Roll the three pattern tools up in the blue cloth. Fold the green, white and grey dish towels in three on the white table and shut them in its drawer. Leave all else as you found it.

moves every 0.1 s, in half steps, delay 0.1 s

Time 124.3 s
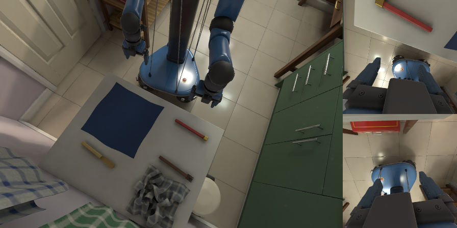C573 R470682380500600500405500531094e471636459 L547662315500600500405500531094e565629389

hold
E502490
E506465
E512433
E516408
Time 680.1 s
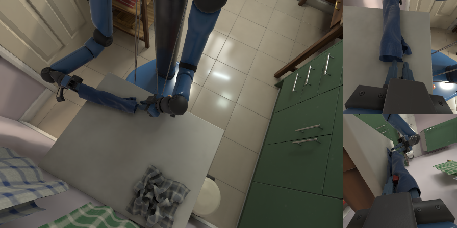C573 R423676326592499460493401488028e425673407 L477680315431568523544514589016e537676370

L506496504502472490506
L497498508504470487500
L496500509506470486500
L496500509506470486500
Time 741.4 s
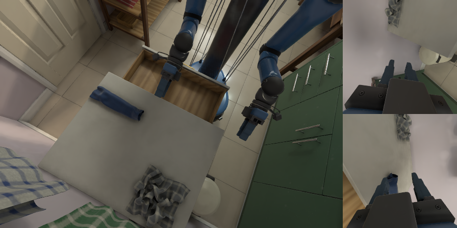C573 R500653316461546420479411459059e541658432 L585656273460548422521588543030e641658384

R481490407479494508500 L446486426479504512500
R482486409480494510500 L444484427479504512500
R485480409480492510500 L442478430478504510500
R484474412478492509500 L441472433477504513500
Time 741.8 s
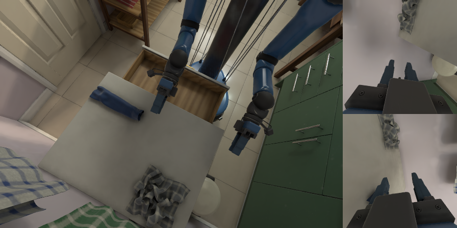C573 R495651294462530412487405473059e538659419 L572654255454531417515595528030e635659372

R482472413476494510500 L441470433477502513500
R482470413476494510500 L441468433477502513500
R480464414476494510500 L438464437477504513500
R480456418476494510500 L438458441477504513500
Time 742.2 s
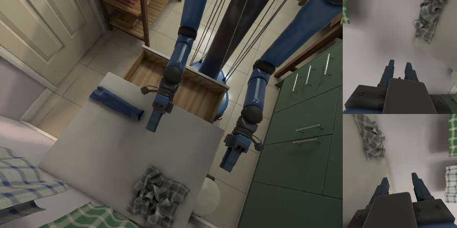C573 R492645275465512407495401489059e533657404 L559647240450512414506599511030e627657359

R481452420476494510500 L440454445476502514500
R480450423476496510500 L439450447476504514500
R479444430473498509500 L439444452476504514500
R479438434471496510500 L441440456475502517500
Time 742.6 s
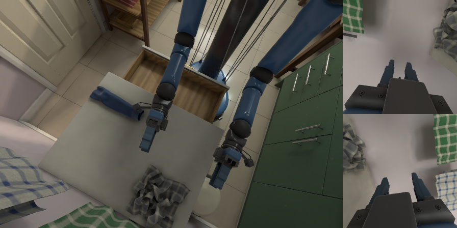C573 R487635256469492405503400508059e528652388 L545638228447492416495600493030e618653345

R479434439471498510500 L441436462475504517500
R477430444471500510504 L442432468475504517513
R479430452473502509500 L447432477477504516500
R480430463475502508509 L452432483478504515532
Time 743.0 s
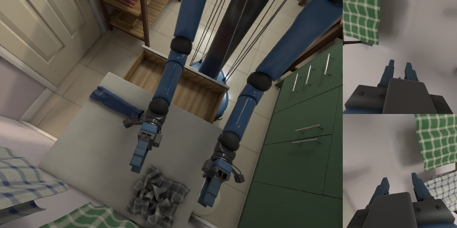C573 R482621243472469409509405530059e523643372 L532624219448469421482595474030e607644332

R482430471475502508500 L456434488478504515500
R482432477475502508509 L461436492478504515528
R485446483481502507500 L469448495483502511500
R489462487487500504500 L479462497488502508500
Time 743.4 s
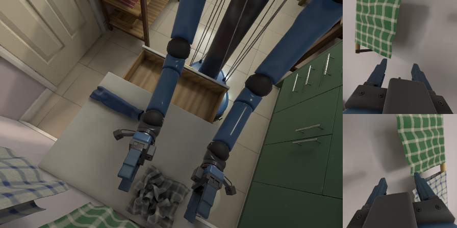C573 R478605235473450418516414548070e518633360 L522609215450450429471586459070e598633322

R495480494 L490480498
R499492498498500501500 L497492499498500501500
hold
L501500502
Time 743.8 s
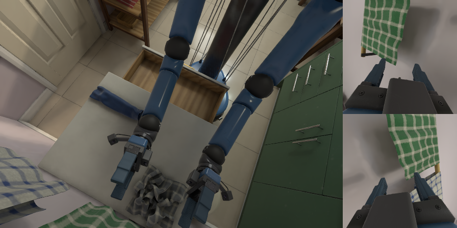C573 R476600233474444421517417553070e517628355 L519604215452444433467583455070e595628318

L500500500
R497492499 L497492495
R495482494500500500495 L495480489500500500495
R491470491 L493468481
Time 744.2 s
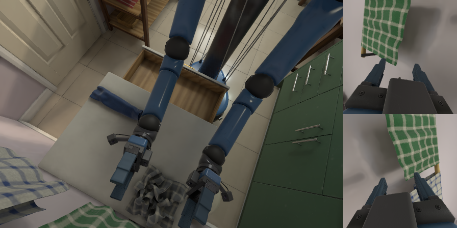C573 R476599233474444421518417553070e517628355 L519603214452444433467583455070e594628318

R489462487500502500492 L490460476500500500492
R489456486 L490456474
R489460487 L490458474
R491466491 L492466479
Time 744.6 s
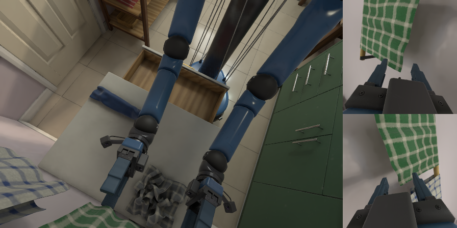C573 R473591230473444422518417553062e515624352 L516594209452444433467583455062e592621313

R495476494 L495476485
R496488497 L498488492
hold
hold
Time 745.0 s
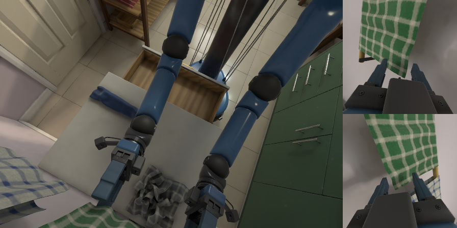C573 R472587229473444422518417553062e514621350 L515590206452444433467583455062e590616310

hold
R503498501500500500460 L501500502500500500460
R500498500500500500460 L501500502500500500460
R500500500500500500460 L500500500500500500460
L500498500
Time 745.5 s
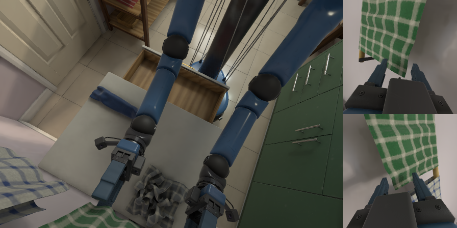C573 R472587229473444422518417553058e514621350 L515590206452444433467583455062e590616310

R501498502500500500460
R501498502500500500464 L501500502500500500460
L501500502500500500467
hold
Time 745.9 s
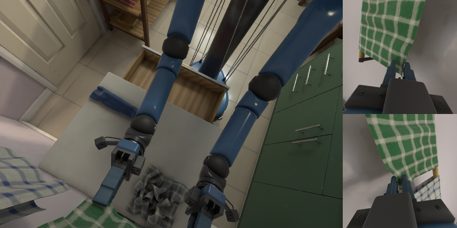C573 R472587229473444422518417553010e514621351 L515590206452444433467583455022e590616310

L500498500
hold
hold
hold
